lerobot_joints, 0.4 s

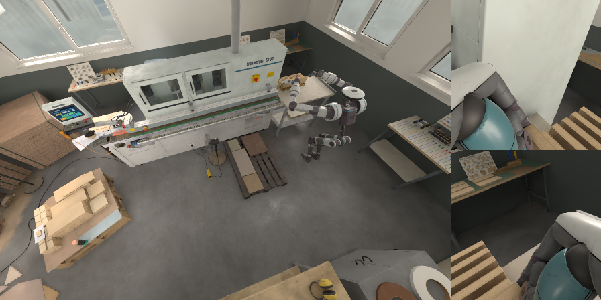R joints 117 30 -73 80 41 -71 112, 1028 -99 1061, 47 46 -75, 68 -73 -2, 0, tips 30 54 100, 26 59 154, 8 55 93. L joints 103 44 -56 87 21 -81 115, 1002 357 1060, 68 -17 -71, -35 -93 -11, 0, tips 30 -55 100, 24 -72 157, 9 -55 93. Torso joints 354. Base. Camera -1007 1931 2645, 53 -12 -84, -27 -96 -4
{"right_j1.pos": 116.9, "right_j2.pos": 30.3, "right_j3.pos": -73.1, "right_j4.pos": 79.7, "right_j5.pos": 40.6, "right_j6.pos": -70.9, "right_j7.pos": 112.5, "right_grip.pos": 0, "right_thumb_x.pos": 29.8, "right_thumb_y.pos": 53.8, "right_thumb_z.pos": 100.1, "right_index_x.pos": 25.9, "right_index_y.pos": 59.4, "right_index_z.pos": 153.5, "right_middle_x.pos": 8.4, "right_middle_y.pos": 54.7, "right_middle_z.pos": 93.3, "left_j1.pos": 103.4, "left_j2.pos": 43.5, "left_j3.pos": -55.8, "left_j4.pos": 87.4, "left_j5.pos": 21.0, "left_j6.pos": -80.7, "left_j7.pos": 114.5, "left_grip.pos": 0, "left_thumb_x.pos": 30.1, "left_thumb_y.pos": -55.0, "left_thumb_z.pos": 99.7, "left_index_x.pos": 23.8, "left_index_y.pos": -72.2, "left_index_z.pos": 156.9, "left_middle_x.pos": 8.9, "left_middle_y.pos": -54.6, "left_middle_z.pos": 93.4, "t1.pos": 353.5, "forward.pos": 0.0, "left.pos": 0.0, "turn_left.pos": 0.0}

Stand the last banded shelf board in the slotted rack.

{"right_j1.pos": 116.7, "right_j2.pos": 29.4, "right_j3.pos": -73.1, "right_j4.pos": 80.1, "right_j5.pos": 40.5, "right_j6.pos": -70.3, "right_j7.pos": 112.7, "right_grip.pos": 0, "right_thumb_x.pos": 30.0, "right_thumb_y.pos": 54.5, "right_thumb_z.pos": 99.8, "right_index_x.pos": 31.8, "right_index_y.pos": 27.4, "right_index_z.pos": 135.6, "right_middle_x.pos": 8.8, "right_middle_y.pos": 55.1, "right_middle_z.pos": 94.0, "left_j1.pos": 103.2, "left_j2.pos": 42.9, "left_j3.pos": -55.9, "left_j4.pos": 88.1, "left_j5.pos": 21.4, "left_j6.pos": -79.7, "left_j7.pos": 114.4, "left_grip.pos": 0, "left_thumb_x.pos": 30.1, "left_thumb_y.pos": -54.5, "left_thumb_z.pos": 99.8, "left_index_x.pos": 32.7, "left_index_y.pos": -26.8, "left_index_z.pos": 135.4, "left_middle_x.pos": 8.9, "left_middle_y.pos": -54.6, "left_middle_z.pos": 93.4, "t1.pos": 353.7, "forward.pos": -0.1, "left.pos": 0.0, "turn_left.pos": 0.0}
